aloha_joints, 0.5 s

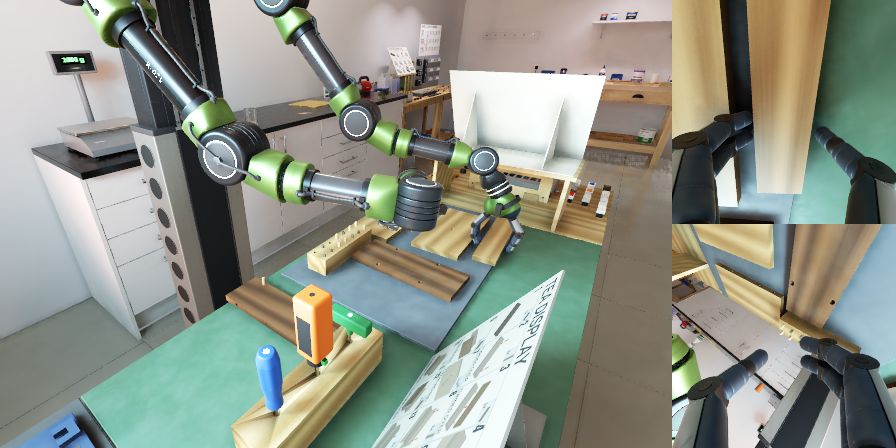R joints -18 32 54 82 -101 107, 493 121 186, -56 47 -68, 12 -77 -63, 35, tips 0 -26 145, 12 25 147, -12 25 147. L joints 20 29 52 18 -44 151, 670 407 25, 0 0 -100, 100 0 0, 68, tips 0 43 146, 12 -42 146, -12 -42 146. Torso joints 727. Base. Camera 847 -538 534, -55 70 -46, 79 61 -1
[0.344, 0.506, 0.913, 0.318, -0.771, 2.641, 0.54, 0.000, 0.043, 0.146, 0.012, -0.042, 0.146, -0.012, -0.042, 0.146, -0.322, 0.565, 0.950, 1.435, -1.770, 1.872, 0.28, 0.000, -0.026, 0.145, 0.012, 0.025, 0.147, -0.012, 0.025, 0.147, 0.727, 0.000, 0.000, 0.000]

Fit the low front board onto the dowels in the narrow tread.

[0.343, 0.508, 0.907, 0.320, -0.767, 2.639, 0.33, 0.000, 0.031, 0.144, 0.012, -0.033, 0.145, -0.012, -0.032, 0.145, -0.322, 0.567, 0.947, 1.435, -1.770, 1.871, 0.28, 0.000, -0.027, 0.145, 0.012, 0.026, 0.147, -0.012, 0.025, 0.147, 0.727, 0.000, 0.000, 0.000]
